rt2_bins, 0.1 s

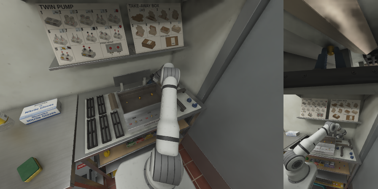R 742 -223 931, 29 57 -77, -89 46 0, 17. Base. Camera 2 121 1542, 68 -25 -68, -35 -94 0

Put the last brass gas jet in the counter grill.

0 121 127 137 129 130 128 255 128 128 128
